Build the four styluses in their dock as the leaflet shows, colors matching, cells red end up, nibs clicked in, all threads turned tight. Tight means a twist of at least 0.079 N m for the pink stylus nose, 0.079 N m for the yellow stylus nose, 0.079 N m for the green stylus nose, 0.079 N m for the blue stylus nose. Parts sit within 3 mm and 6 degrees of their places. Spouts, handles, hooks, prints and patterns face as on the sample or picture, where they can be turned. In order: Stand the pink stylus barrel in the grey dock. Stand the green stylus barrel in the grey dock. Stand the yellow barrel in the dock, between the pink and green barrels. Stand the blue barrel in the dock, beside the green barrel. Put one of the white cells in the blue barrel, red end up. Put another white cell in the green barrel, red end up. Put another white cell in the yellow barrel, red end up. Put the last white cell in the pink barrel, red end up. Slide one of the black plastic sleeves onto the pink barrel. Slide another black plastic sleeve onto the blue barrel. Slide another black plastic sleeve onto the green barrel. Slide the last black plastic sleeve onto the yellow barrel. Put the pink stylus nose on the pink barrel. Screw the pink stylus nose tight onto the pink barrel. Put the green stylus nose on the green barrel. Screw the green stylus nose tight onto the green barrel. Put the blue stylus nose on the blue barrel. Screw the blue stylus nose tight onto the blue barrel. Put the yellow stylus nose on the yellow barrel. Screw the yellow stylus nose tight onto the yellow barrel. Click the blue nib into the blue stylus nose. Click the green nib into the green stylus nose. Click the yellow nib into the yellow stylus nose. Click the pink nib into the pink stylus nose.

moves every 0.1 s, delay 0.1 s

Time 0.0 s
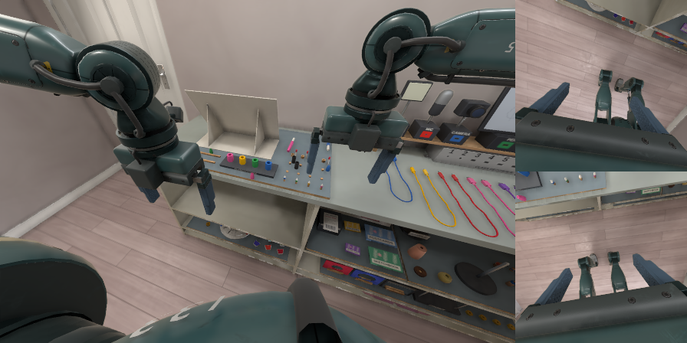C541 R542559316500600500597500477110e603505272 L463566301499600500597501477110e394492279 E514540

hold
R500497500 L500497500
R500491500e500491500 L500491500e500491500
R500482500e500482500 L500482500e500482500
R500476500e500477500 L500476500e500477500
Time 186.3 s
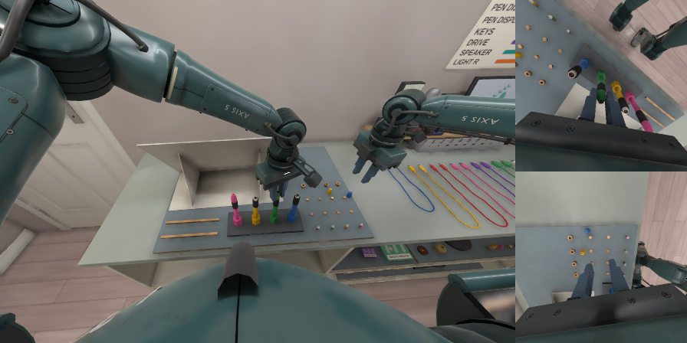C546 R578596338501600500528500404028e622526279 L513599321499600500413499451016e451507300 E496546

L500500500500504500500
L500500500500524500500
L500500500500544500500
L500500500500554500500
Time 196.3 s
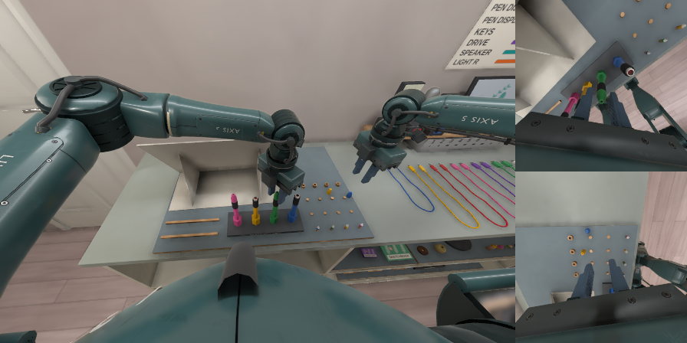C546 R578596338501600500528500404028e622526279 L512600321499600500564501423028e441530306 E496546

R504499505500497500500 L498490501500499500500
R509501509500492500500 L493480502500498500500
R515515515500487500500 L480473503500496500500
R518531520500484500500 L468470504500493500500e468478493
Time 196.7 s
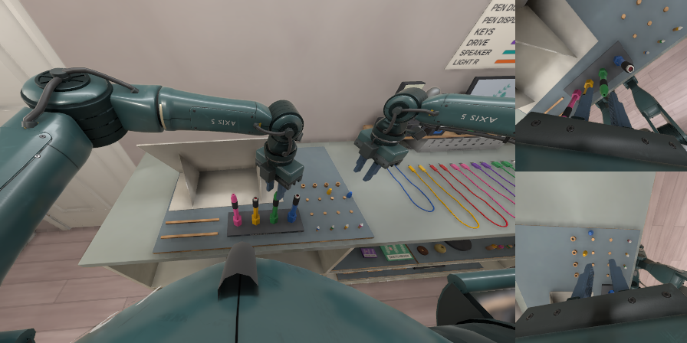C546 R580597341501600500536500407028e622526280 L510594321499600500566501425028e439528306 E496546

R518543519500485500500 L460473506500491500500
R514548515500488500500 L456478506500491500500
R509545510500492500500 L453483506500491500500
R505537506501495500500 L452486506500490500500
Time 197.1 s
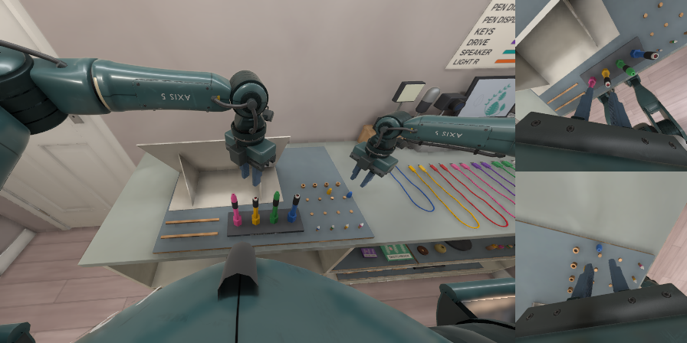C546 R587616348501600499554499416028e619532285 L493583324499600500575501434028e424520302 E496546

R503527502 L451489506500490500500
R501519501 L451491507500490500500
R500510500 L450493507500490501500e464497479
L451495507500490501500e468498479
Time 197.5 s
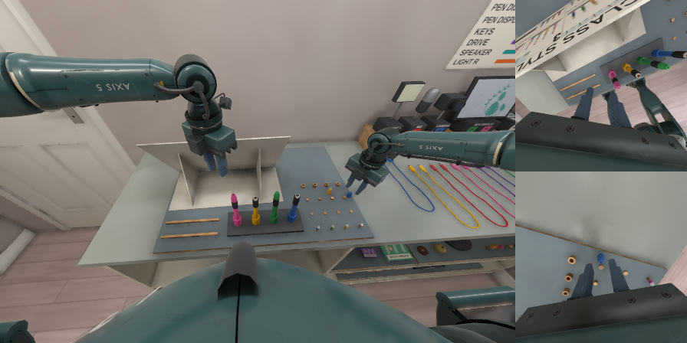C546 R588627349501600500556500417028e616537289 L469578327499600500585501448028e402518292 E496546

L451496506500490501500e469501478
L450499506500489500500e471504477
Re499497501 L450502507500489500500e473506477
L452504507500490501500e476507478
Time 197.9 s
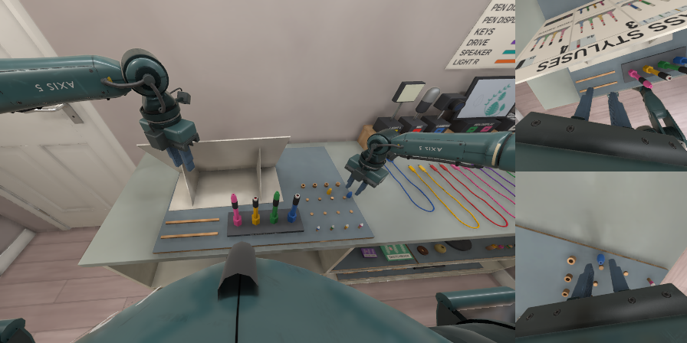C546 R588626349501600500556500417028e616537288 L450577329500600500592500460028e392519285 E496546

L458508505500492501500e481507482
L467510504500493500500
L480512503500496500500
L489512502500498501500
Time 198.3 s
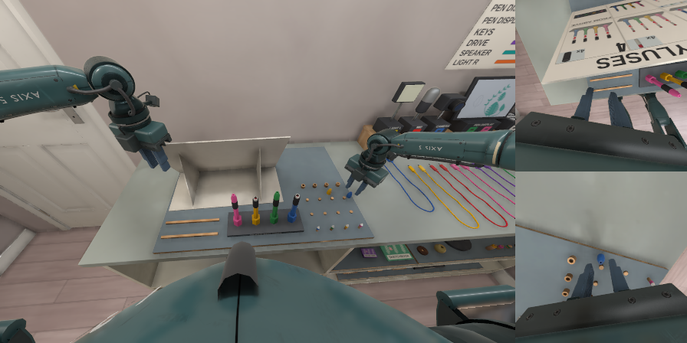C546 R588627349501600500556500417028e616536289 L434581331500600500596500471028e383523276 E496546

L496507501
L499502500
hold
hold
R500508501
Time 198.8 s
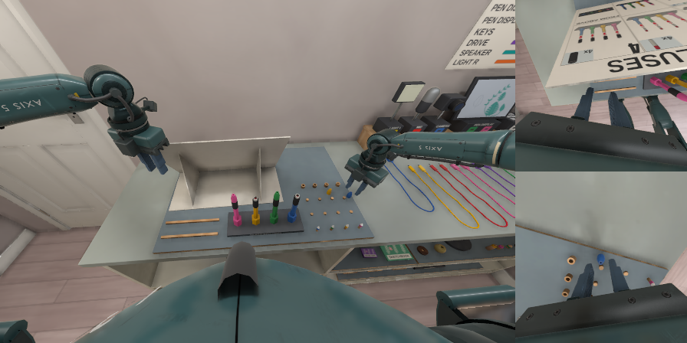C546 R588627349501600500556500417028e616536289 L432584331499600500596501472028e382524275 E496546

R500516501
R500518500
R500515500
R500511499
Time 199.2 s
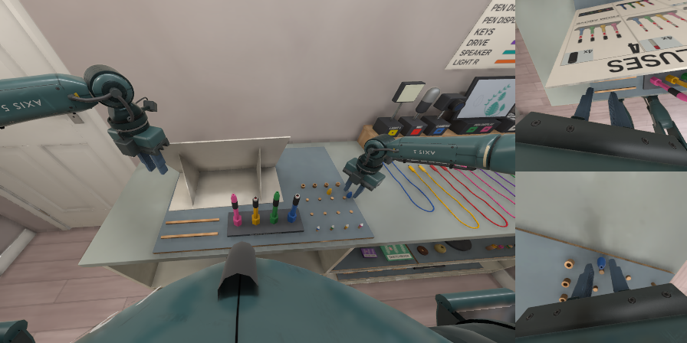C546 R588632349501600500556500417028e615538290 L432584331499600500596501472028e382524275 E496546

R500507500
hold
hold
R500500500500500500472
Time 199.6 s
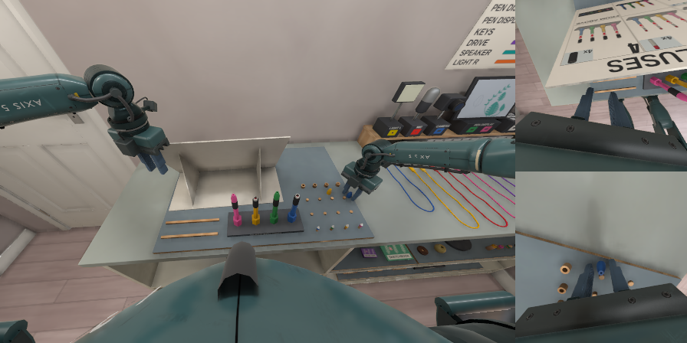C546 R588635349501600500556500417028e614540291 L432584331499600500596501472028e382524275 E496546

hold
hold
hold
R500498500
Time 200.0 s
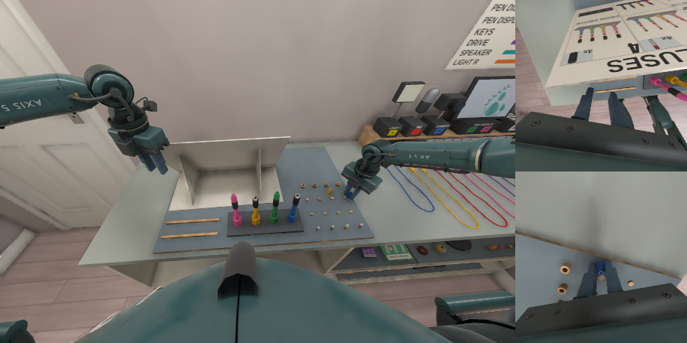C546 R588635349501600500556500417016e614540291 L432584331499600500596501472028e382524275 E496546

R500492500
R500484500
R497476499500499500500
R493469497500497500500
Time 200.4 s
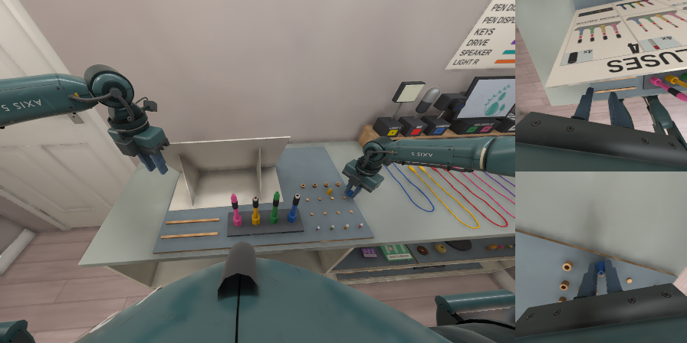C546 R588631349501600500557500418015e616537289 L432584331499600500596501472028e382524275 E496546

R485465493499494500500
R477462490499491500500
R471465487500489500500
R466469485500488500500e498485500
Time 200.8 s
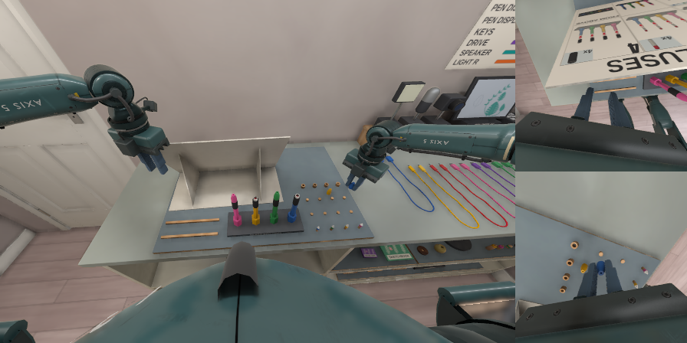C546 R580615346501600500565500424015e618532287 L432584331499600500596501472028e382524275 E496546

R463473484499486500500e495486504
R461476483499485500500e493487506
R460479483500485501500e491488508
R460481482500485500500
